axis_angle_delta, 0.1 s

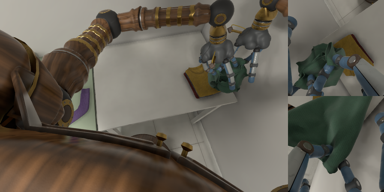R 676 -276 302, -25 -21 -95, 30 -94 13, 3, tips 0 -21 177, 115 0 177, 5 1 177, -126 0 173. L 577 -162 302, -9 -39 -92, -70 68 -22, 0, tips 0 2 177, 116 0 177, -1 -18 175, -115 0 177. Base. Camera 94 20 866, 38 15 -91, 37 -93 0

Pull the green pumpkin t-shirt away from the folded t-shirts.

right position: -0.1 -1.2 -0.2; rotation: 0.08 -0.12 -0.99 0.7; gripper: 0.0; thumb: 0.0 2.0 -1.2; index: 0.0 0.0 0.0; middle: -0.5 -3.0 -2.4; ring: -0.3 0.0 -0.2
left position: 0.1 -1.0 -0.2; rotation: -0.33 0.01 -0.94 0.4; thumb: 0.0 -2.1 -1.6; index: 0.0 0.0 0.0; middle: 0.0 2.8 -1.8; ring: 0.0 0.0 0.0
base: 0.0 0.0 0.0
